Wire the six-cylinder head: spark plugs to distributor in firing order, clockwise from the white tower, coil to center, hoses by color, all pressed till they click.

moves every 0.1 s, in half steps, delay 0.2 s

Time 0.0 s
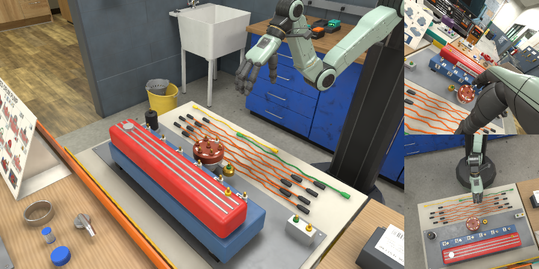C536 R549621485500600500420500440115t519487648i527625649m505626650r484626645e617633527

hold
B502500496
B509500487
B517500474
R493504500 B524499462
B530499453
B535498447
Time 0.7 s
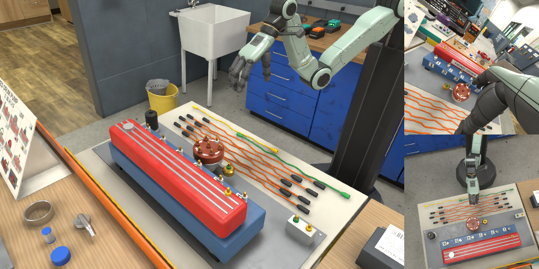C536 R538621492500600500416500446115t519487648i527625649m505626650r484626645e609633530

B538498443
B538498443
R499500502 B536498446
B533498450
B528499458
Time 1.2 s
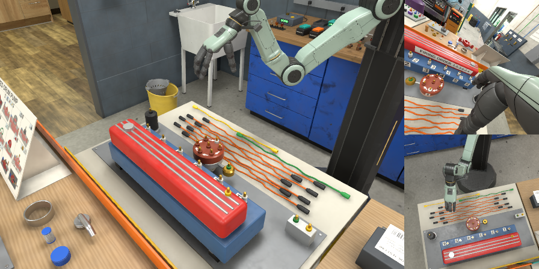C536 R507622520500600500406500465115t519487648i527625649m505626650r484626645e585633541

B521499469
R504498498 B512500481
R505496496
hold
hold
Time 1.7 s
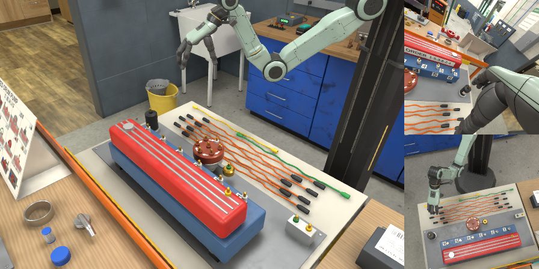C536 R495622535500600500403500475115t519487648i527625649m505626650r484626645e575633548

R501500498
hold
hold
hold
hold
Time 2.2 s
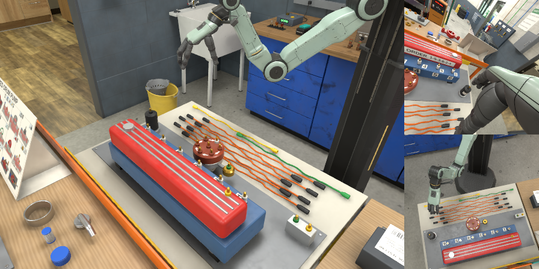C536 R495622534500600500403500475115t519487648i527625649m505626650r484626645e575633548

R500504500
R500520500e500518500
R500536500e500536500
R500548500e502546501
R500548500e504546500
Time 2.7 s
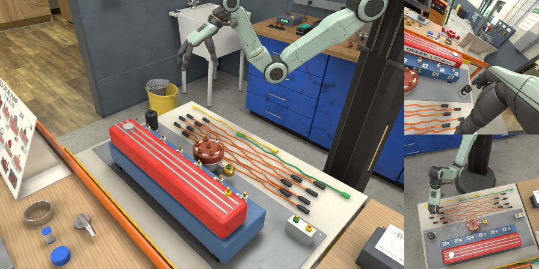C536 R496626534500600500403500475115t519487648i527625649m505626650r484626645e575637548

R500544500e502542501
R500540500e500540500
R500534500e497536501
R500520500e493526500
hold
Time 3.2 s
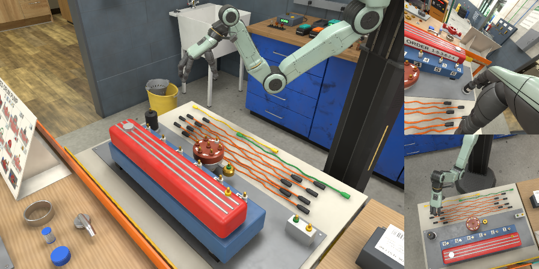C536 R496638534500600500403500475115t519487648i527625649m505626650r484626645e576649548

hold
hold
hold
hold
Rm500499500
Ri498500500m500482500r500490501
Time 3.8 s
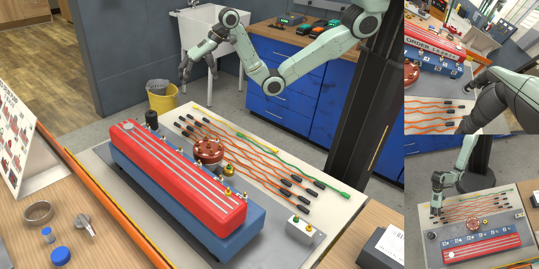C536 R496639534500600500403500475115t519487648i527625649m505626650r484626645e575650548

Ri495500500m500452485r500456495
Ri493500499m502435458r502427464
Rm503448444r503437441
Rm503475456r503467446
Rr501493470
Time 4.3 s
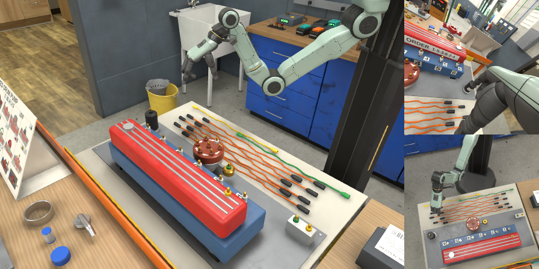C536 R496639534500600500403500475086t519487648i521625648m507559612r485554613e575650548

Rm500499493r500498490
Rr500500494
Rr500501496
hold
hold
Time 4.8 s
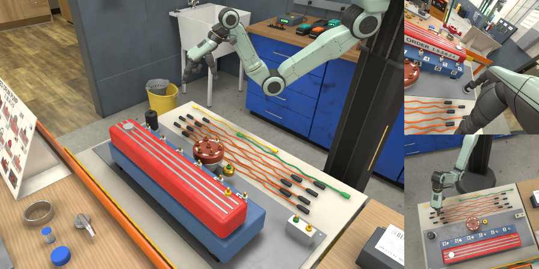C536 R496639534500600500403500475083t520487647i520625648m508553590r486548580e575650548

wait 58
R512512479499500502500t500503501i499490502
R529524454495500504500t500506501i500487502
R544538428493498508500t500509501i500485501
R554546411493498508500t500511500i500488500
R562550404492498507500t500511500i500489500
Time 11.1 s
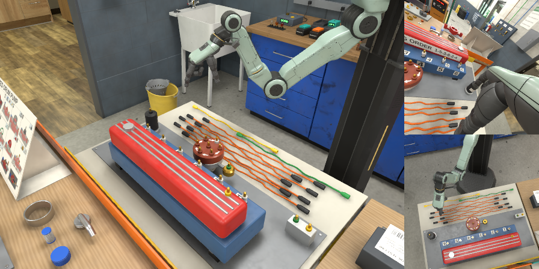C536 R499642527497600498403497475073t520491649i520614650m508553590r486548580e581657543

R565550403493498505500t500511500i500490494
R564548405494498503500t500511500i501489488
R565544403492498502500t500510497i502490484
R568544405493498500500t500510490i502491486
R570544406495498497500t501511483i501491492
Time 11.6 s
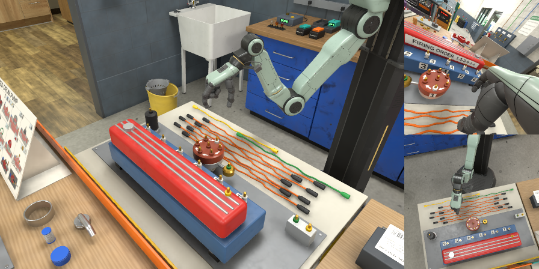C536 R518657498491599490404489473044t520510648i521593638m508553590r486548580e601671532

R572540407496498495500t502509483i501491497
R572538407496498495500t502509489i501494499
R572538407497496494500t501509496i501495500
R573538408496496491500t500510499i500495500
R575538409495498493500i500495500
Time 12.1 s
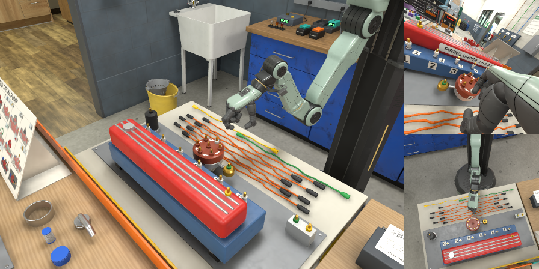C536 R538668472495599486404491472022t522526629i523582630m508553590r486548580e617678525

R575540409496498495500t500502499i500497500
R573540408495496497500t500501500
R573540408492496498500t500501500
R572540410492496498500t500503500
R572540410491496499500t500501499i500497499
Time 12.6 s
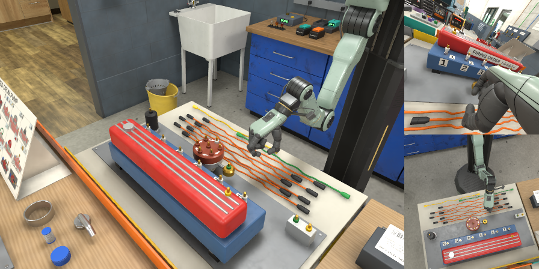C536 R559679446500598482405494470013t522532629i523578631m508553589r486548580e629680520

R574540411491496499500t501505498i501494498m500500497r500500497
R572540415491496499500t500500499i500499500m500499500r501500500
R556532431493496500500t500501501i500502501m500500501
R539522453m500500502r500500502
R518510476t500500501
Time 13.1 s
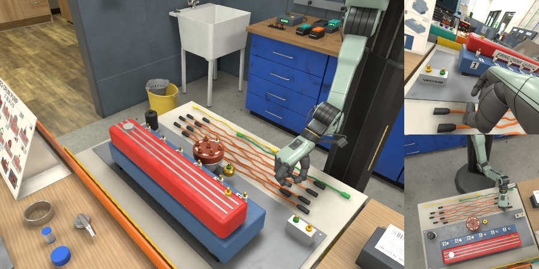C536 R578690422500597476406492467009t522535628i524575630m508552589r487548579e637681517

hold
R499498502498500499500
hold
hold
hold
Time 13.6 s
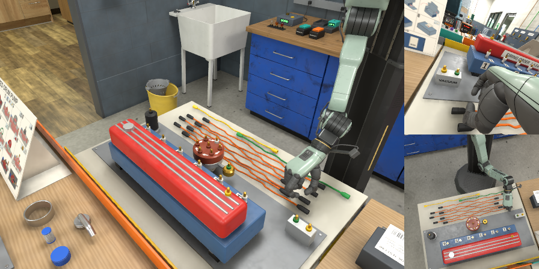C536 R580691419501597475406492467010t522535629i524577631m508553590r487548580e638681516

R505512496t500498500i499502500
R510526490498498499500
R515542486t500499500
R516552484
R513550489
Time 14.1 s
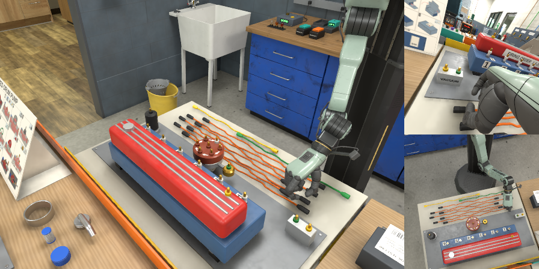C536 R582696417501597474406492466013t522534629i523579631m508553590r487548580e640682517

R507542495
R503530499
R500518500t500502500i500498500
R500508500t500505500i501494500
hold
